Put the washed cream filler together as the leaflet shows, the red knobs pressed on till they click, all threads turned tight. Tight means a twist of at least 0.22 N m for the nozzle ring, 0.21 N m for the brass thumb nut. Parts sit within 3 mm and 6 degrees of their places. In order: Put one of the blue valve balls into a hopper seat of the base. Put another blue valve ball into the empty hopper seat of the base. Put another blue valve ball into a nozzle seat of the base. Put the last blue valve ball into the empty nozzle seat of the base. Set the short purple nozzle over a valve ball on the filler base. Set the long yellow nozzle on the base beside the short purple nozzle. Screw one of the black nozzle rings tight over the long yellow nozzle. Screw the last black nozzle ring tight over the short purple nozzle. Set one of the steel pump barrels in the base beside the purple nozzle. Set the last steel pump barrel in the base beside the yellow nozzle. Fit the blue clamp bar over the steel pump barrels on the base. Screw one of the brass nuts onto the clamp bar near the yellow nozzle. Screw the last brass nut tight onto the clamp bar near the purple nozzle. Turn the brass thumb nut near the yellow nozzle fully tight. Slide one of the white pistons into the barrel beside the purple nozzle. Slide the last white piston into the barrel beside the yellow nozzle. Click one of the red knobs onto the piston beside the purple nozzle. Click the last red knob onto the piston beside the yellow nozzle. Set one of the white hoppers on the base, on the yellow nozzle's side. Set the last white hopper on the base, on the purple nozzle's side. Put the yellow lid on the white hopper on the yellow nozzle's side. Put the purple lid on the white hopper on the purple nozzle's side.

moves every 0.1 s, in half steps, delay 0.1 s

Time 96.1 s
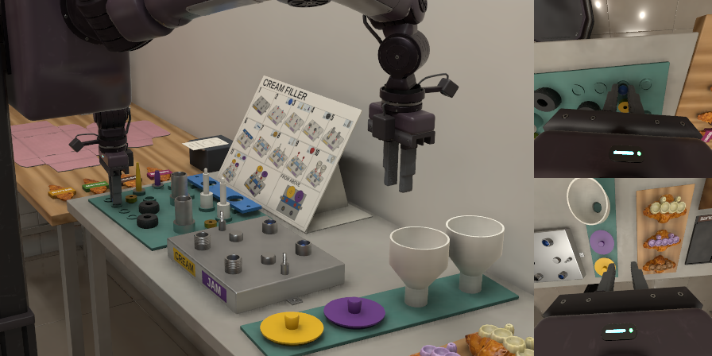C519 R552621582500600500551500414028e511527524 L407686741500600500461500592017e366556727

L518432470
L533432450500504500500
L543442434500506500500
L552458424500508500500
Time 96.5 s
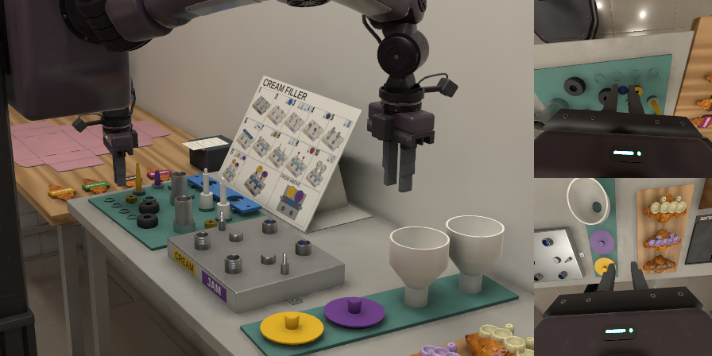C519 R551621582500600500551500414028e511527524 L413672733500600501463500593017e359551725

L557472419498510500500
L558482416498512500500e554508522
L558486416500512500500
L558488416500514500500
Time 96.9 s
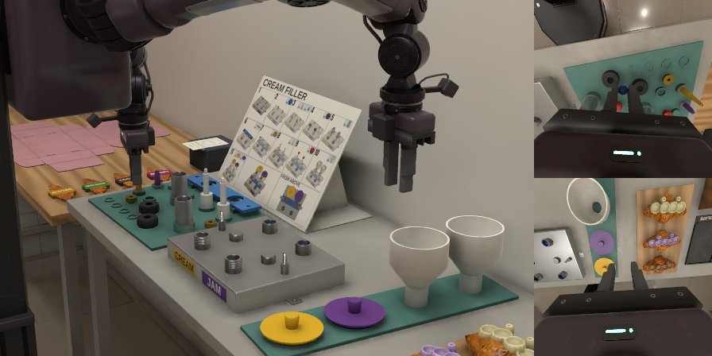C519 R552621582500600500551500414028e511527524 L426666715500600500471500596017e365552727

L555490413500514500500
L557490412500514500500
L558490414498516500500
L558488416500516500500e604522499
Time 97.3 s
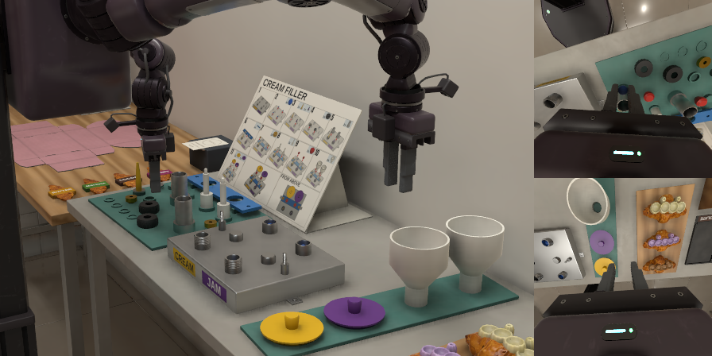C519 R552621582500600500551500414028e511527524 L439664696500600500482500598017e382556731

L558488414500514500500e611518491
L556490415500512500500e609518483
L556492417500512500500e608520471
L556496417500512498500e602522462
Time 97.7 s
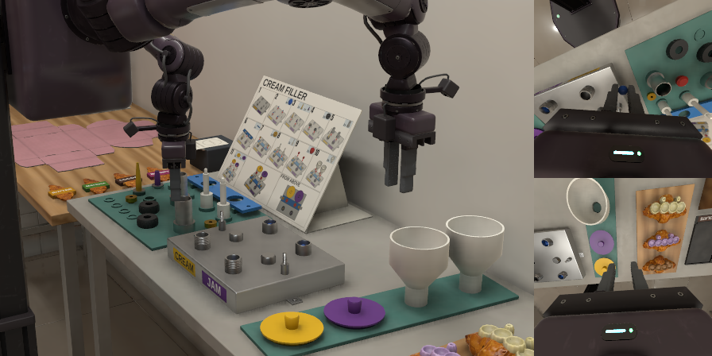C519 R552621581500600500551500414028e511527524 L452662677500600500492500600017e406561729

L554504417498510498500e593524456
L545520431498506500500e578528453
L534532448500504500500e558530457
L518534470e533524471
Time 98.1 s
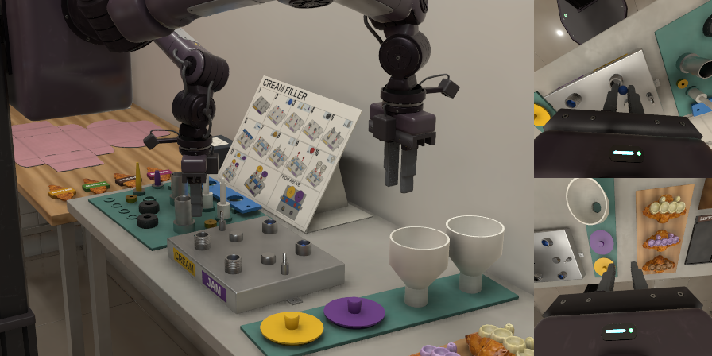C519 R552621581500600500551500414028e511527524 L464665661500600500499500600017e426566720

L506528489
L498516500
L496506503
hold
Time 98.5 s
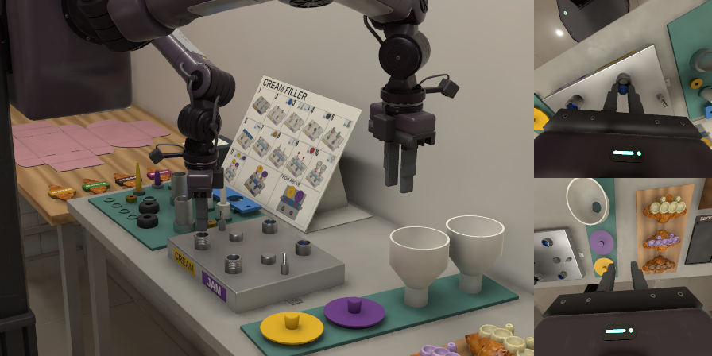C519 R552621581500600500551500414028e511527524 L466670658500600500499500600017e431570716

hold
hold
hold
L494498501
